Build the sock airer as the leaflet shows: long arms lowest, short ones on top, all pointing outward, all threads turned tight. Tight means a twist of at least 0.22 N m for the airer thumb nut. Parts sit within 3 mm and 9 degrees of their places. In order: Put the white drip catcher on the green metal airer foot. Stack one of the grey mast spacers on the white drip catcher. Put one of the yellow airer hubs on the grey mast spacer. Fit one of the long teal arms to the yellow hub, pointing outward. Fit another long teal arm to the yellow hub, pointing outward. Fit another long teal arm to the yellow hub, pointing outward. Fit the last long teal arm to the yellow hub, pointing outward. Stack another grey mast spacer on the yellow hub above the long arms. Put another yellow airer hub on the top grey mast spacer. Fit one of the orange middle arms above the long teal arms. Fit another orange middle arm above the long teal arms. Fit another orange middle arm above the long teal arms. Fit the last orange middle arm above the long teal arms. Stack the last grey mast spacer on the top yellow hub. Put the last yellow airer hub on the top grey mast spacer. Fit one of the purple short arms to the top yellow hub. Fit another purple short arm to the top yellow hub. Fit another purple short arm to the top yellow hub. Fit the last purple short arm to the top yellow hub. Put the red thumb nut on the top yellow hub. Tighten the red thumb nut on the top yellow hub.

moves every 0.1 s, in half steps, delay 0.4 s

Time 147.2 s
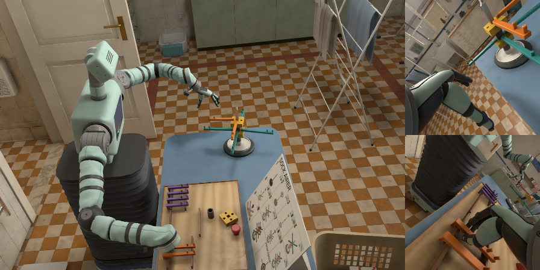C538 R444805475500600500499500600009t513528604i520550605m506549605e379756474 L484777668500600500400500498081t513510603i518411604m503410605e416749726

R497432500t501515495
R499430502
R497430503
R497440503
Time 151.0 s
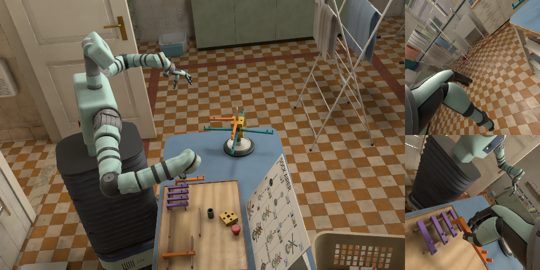C538 R460778551500600500461500592007t513530604i520550605m505549605e402740510 L440777738500600500408500460081t513510603i518411604m503410605e354749766

hold
hold
hold
hold
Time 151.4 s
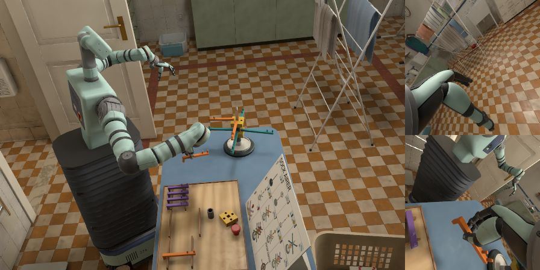C538 R463777577501600499449501586007t513530604i520550605m505549605e413740528 L419777759500600499414500449081t513510603i518411604m503410605e331749775

hold
R497490503
R513472497501506498500
R535452493503512497500
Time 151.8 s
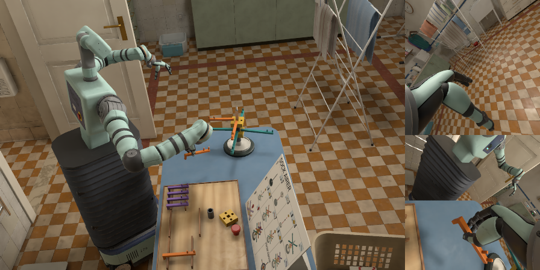C538 R465778577500600500448500586007t513530604i520550605m505549605e414740529 L419777759500600500415500448081t513510603i518411604m503410605e330749775

R566440493502518494500
R592432496504524493500
R604434506503528490500m499490495
R607440519503532487500e563462540
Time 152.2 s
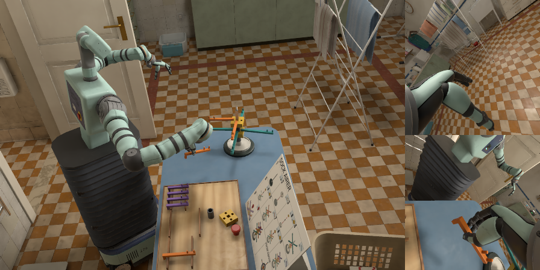C538 R467774577501600500451500587007t513530604i520550605m505549605e416737529 L418777759500600500415500448081t513510603i518411604m503410605e330749775

R606448529503534487500e567498548 Le500502500
R606454542503534487500e573516556 Le501502498
R606464557502534486500e572516563
R600474570502534486500e570520569
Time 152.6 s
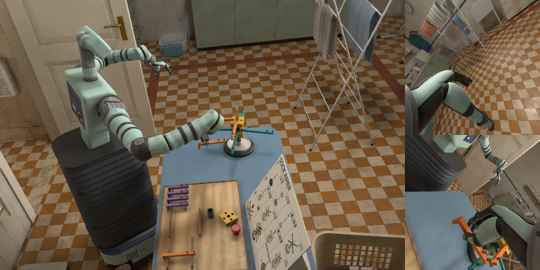C538 R491760578507600502471500596007t513530604i520550605m504548605e428727536 L418777759500600500415500448081t513510603i518411604m503410605e330749775

R592484587502532486500
R583496598500530487500
R569512604500524487500
R552524606499518489500
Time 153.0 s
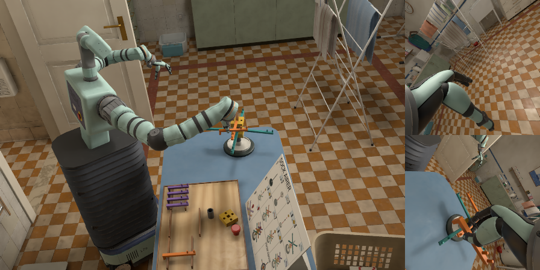C538 R512753587514599501493500600007t513530604i520550605m504548605e444730550 L418777759500600500415500448081t513510603i518411604m503410605e330749775

R531532588
R512536564
R496532539
R490522518
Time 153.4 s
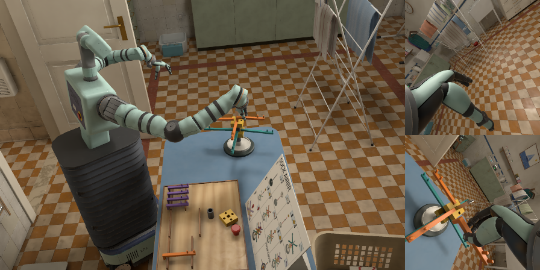C538 R529755608520598498513499599007t513530604i520550605m504548605e455735566 L418777759500600500415500448081t513510603i518411604m503410605e330749775

R493510505t499515494
R496500502501500498500
hold
hold
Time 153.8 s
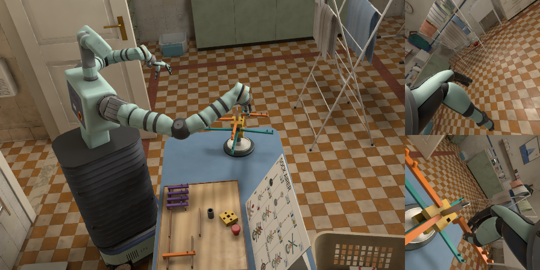C538 R532762620522597497515500599007t513530604i520550605m504548605e456739570 L418777759500600500415500448081t513510603i518411604m503410605e330749775

hold
R497498500
R496502502500500503500
R496504502
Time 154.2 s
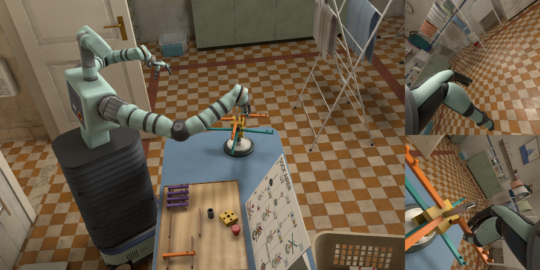C538 R531763620523597497515499599007t512529604i520550605m504548605e456740570 L418777759500600500415500448081t513510603i518411604m503410605e330749775

R497506500
R496508499
R496508499
hold
hold
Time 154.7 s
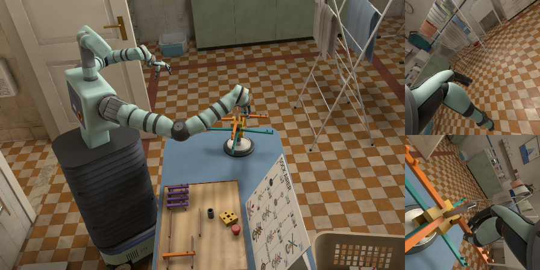C538 R531764620522598497515499599007t512529604i520550605m504548605e456740570 L418777759500600500415500448081t513510603i518411604m503410605e330749775

hold
hold
hold
R497500500
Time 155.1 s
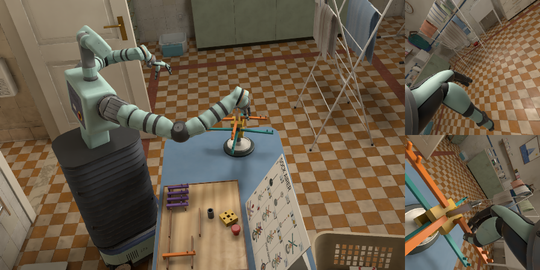C538 R531766620522598497515499599007t512529604i520550605m504548605e456741570 L418777759500600500415500448081t513510603i518411604m503410605e330749775

R497506500500500497500
R497508500
R496508499
R496508499
R497506500500500497500
hold
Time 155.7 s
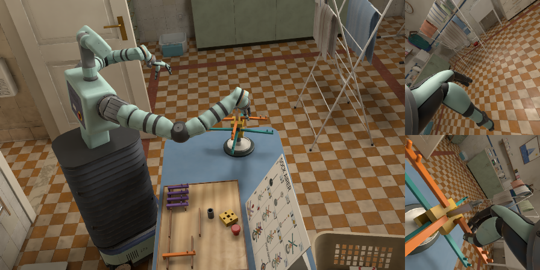C538 R531768620523597497515499599007t512529604i520550605m504548605e456742570 L418777759500600500415500448081t513510603i518411604m503410605e330749775

hold
Rt500512496i499496499m500492496
R498500499t500505499i500498500m500497499
Rt500499500i500501500m500501500
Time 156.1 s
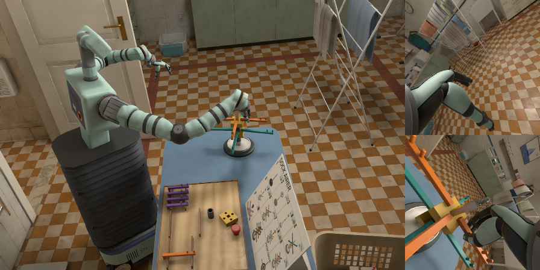C538 R531770620524597497515499599007t512529604i520550605m504548605e455743569 L418777759500600500415500448081t513510603i518411604m503410605e330749775

Rt500499500i500501500
Rt500498500i500502500m500502500
Rt500498500i500503500m500502500
Rt500497500i500504500m500504500
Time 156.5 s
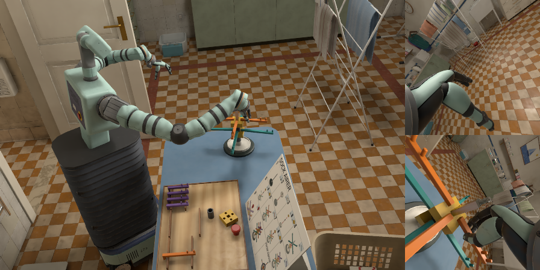C538 R531770620524597497515499599008t512529604i520550605m504549605e455743569 L418777759500600500415500448081t513510603i518411604m503410605e330749775

R497494500t500497500i500503500m500504500
R496486499i500501500m500504500
R496476499i500501500m501502500
R497466497500504500500
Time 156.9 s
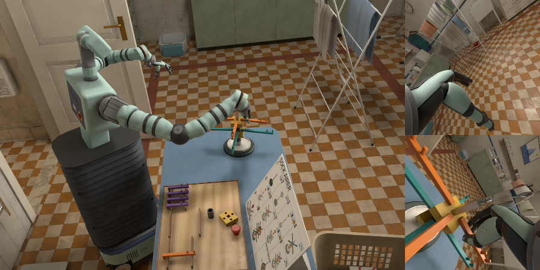C538 R531770620524597497515499599013t512526604i520553605m504551605e455743569 L418777759500600500415500448081t513510603i518411604m503410605e330749775

R498460493502508501500m501501500
R498464475500518503500
R498474452500530503500t501499500
R497484432502544504500
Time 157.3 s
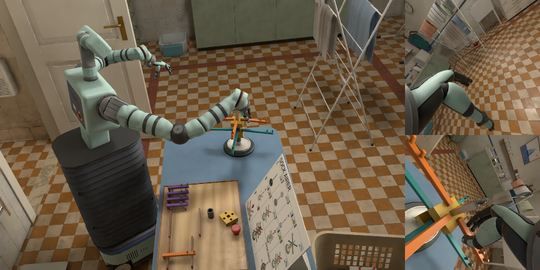C538 R531767620524597497516499599018t512524604i520555605m505555605e455741569 L418777759500600500415500448081t513510603i518411604m503410605e330749775

R491492420503556505500
R487500419503562505500
R483506421503564505500
R477510424503562505500
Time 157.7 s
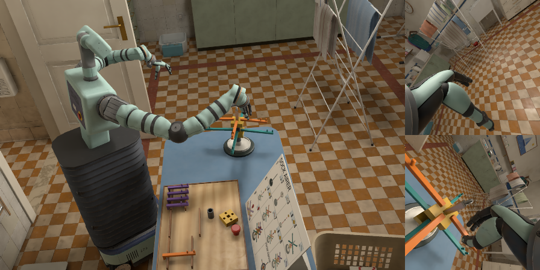C538 R531761610520598493538499592020t513523604i520555605m505556605e452737561 L418777759500600500415500448081t513510603i518411604m503410605e330749775

R468514426503562505500
R455520432505564504500
R443524440506562502500e444390474
R439526457504548501500e457358511
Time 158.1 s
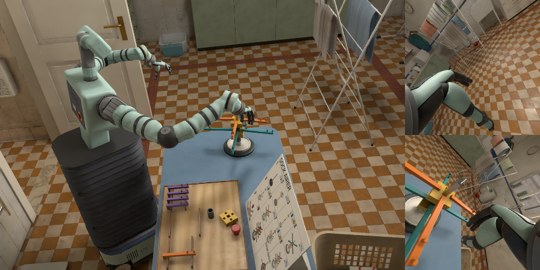C538 R528762595513598488573499569020t513523604i520555605m505556605e442730548 L418777759500600500415500448081t513510603i518411604m503410605e330749775

R441526477503532503500e475366542
R455516486502518504500e486414538
R472508490
R485502493
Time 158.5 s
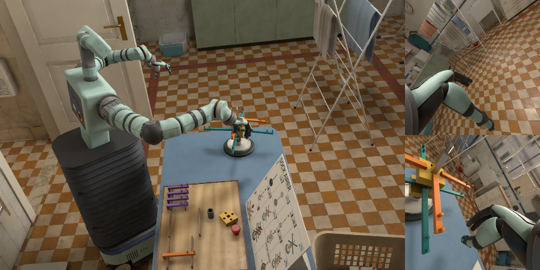C538 R519768580505599488596499529020t513523604i520555605m505556605e431705543 L418777759500600500415500448081t513510603i518411604m503410605e330749775

hold
hold
hold
hold
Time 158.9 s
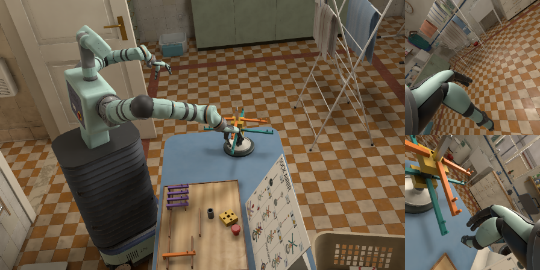C538 R511772578502599488598500518020t513523604i520555605m505556605e428692549 L418777760500600500415500448081t513510603i518411604m503410605e330749775

hold
B500501497
B501502487
B502504472
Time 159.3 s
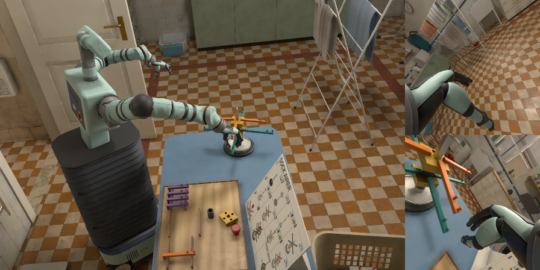C538 R511772577502599488598500518020t513523604i520555605m505556605e428692549 L418777759500600500415500448081t513510603i518411604m503410605e330749775

B502507458
B503510447
B504511438
R496494502 B505511431
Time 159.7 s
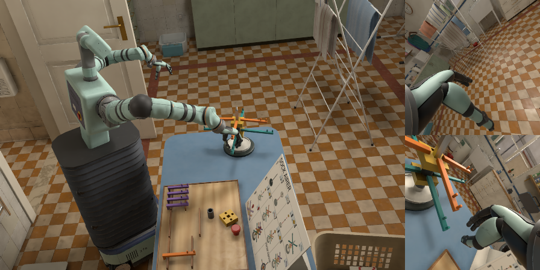C538 R509772573502599488599500516020t513523604i520555605m505556605e424692547 L421777758500600500413500450081t513510603i518411604m503410605e336749776

B505512428
B505512428
B504511432
B504510438
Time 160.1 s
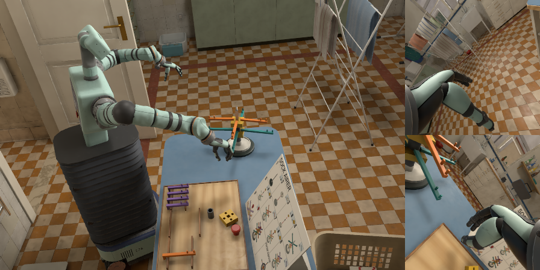C538 R494772551500599488600500499020t513523604i520555605m505556605e405692538 L439777747500600500406500466081t513510603i518411604m503410605e360749780

B503509448
B503507460
B502505474
B501502489
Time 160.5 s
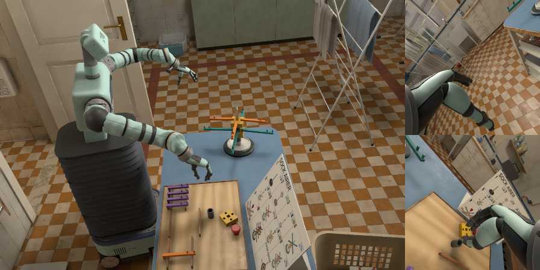C538 R470772526497599488597500477020t513523604i520555605m505556605e381692532 L459777729500600500401500486081t513510603i518411604m503410605e387749778

hold
hold
R491510477501514498500 B500500500
R484524453501528498500
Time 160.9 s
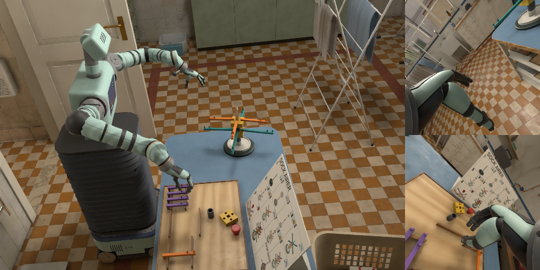C538 R457772516496599489594500467020t513523604i520555605m505556605e371692532 L467777719500600500400500497081t513510603i518411604m503410605e398749776

R480534434504544498500
R477540421505556497500
R475540417504560495500
R476538420501562496500
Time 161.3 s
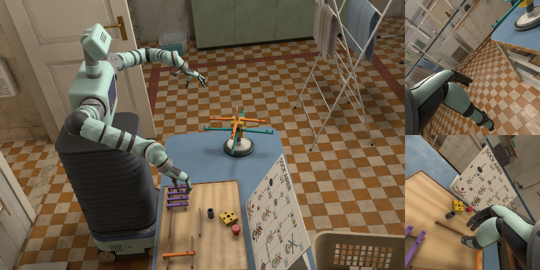C538 R455775510495599490591500458020t513523604i520555605m505556605e372695530 L467777719500600500400500497081t513510603i518411604m503410605e398749776

R474538421501562496500
R476538425502562494500
R477540424499562494500
R479540422499560494500
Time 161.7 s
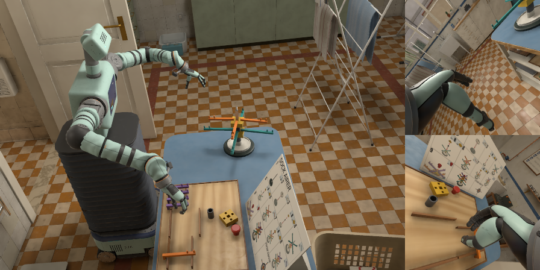C538 R452783495495600496568501427020t513523604i520555605m505556605e369713523 L467777719500600500400500497081t513510603i518411604m503410605e398749776

R481536432498550496500
R484530448497538497500
R488520464497526497500
R493510481497516497500
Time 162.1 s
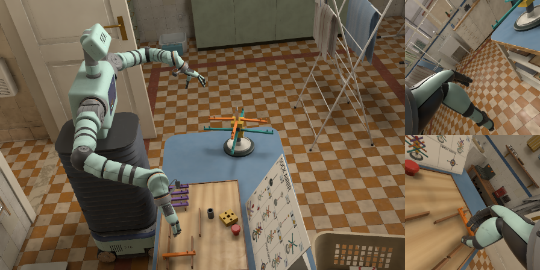C538 R447792478497600500528501404020t513523604i520555605m505556605e372732521 L467777719500600500400500497081t513510603i518411604m503410605e398749776

R495502493
R497498500
R499496502500500500500
hold
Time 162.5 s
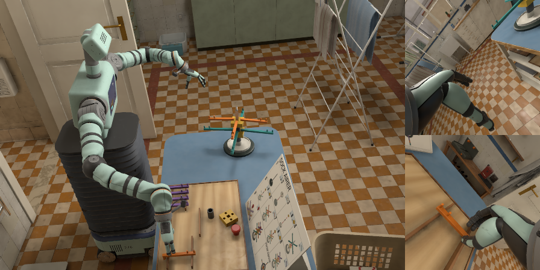C538 R444799467500600500501500400020t513523604i520555605m505556605e378740523 L467777719500600500400500497081t513510603i518411604m503410605e398749776

hold
R499514502
R499530502t500503500i500499500m500497500
R499524502t500505500i500496500m500495500
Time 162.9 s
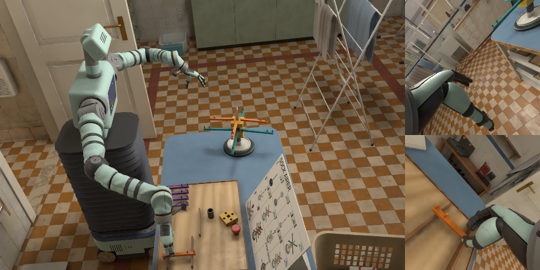C538 R444799467500600500501500400020t513523604i520555605m505556605e378740523 L467777719500600500400500497081t513510603i518411604m503410605e398749776

R497512503m500495500
R497504503t500504500i500496500m500494500
Rt500504500i500496500m500495500
Rt500504500i500496500
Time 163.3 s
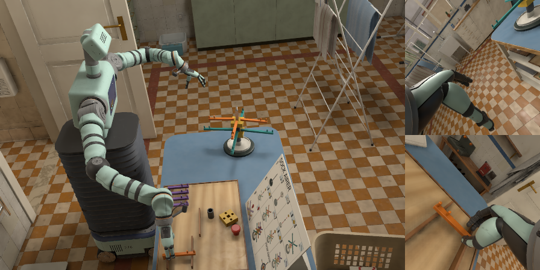C538 R445804466500600500501500400017t513525604i520554605m505554606e379743524 L467777719500600500400500497081t513510603i518411604m503410605e398749776

Rt500501500i500499500m500498499
Rt500507498i500499499m500496498
Rt501513495i499496498m500493496
R497488503t501517494i499494498m499492496
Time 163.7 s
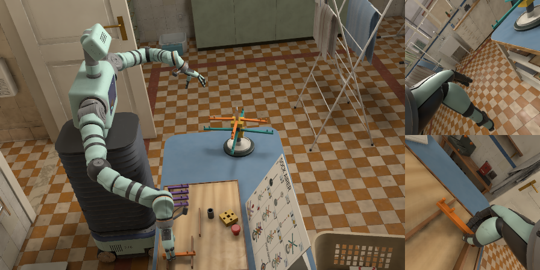C538 R444805467500600500501500400010t513528605i520550605m505549606e379744524 L467777719500600500400500497081t513510603i518411604m503410605e398749776

R497478503
R497468500i499493498m499491496
R497462500
R497468503
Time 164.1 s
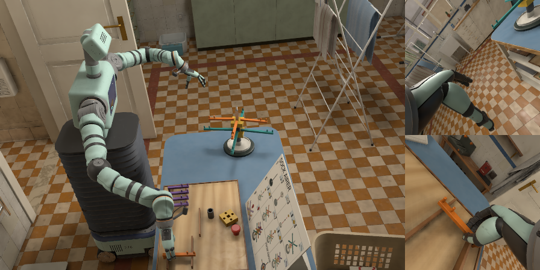C538 R444804467500600500501500400007t514530604i520550605m505549605e379743524 L467777719500600500400500497081t513510603i518411604m503410605e398749776

R497480503
hold
R499494502
hold
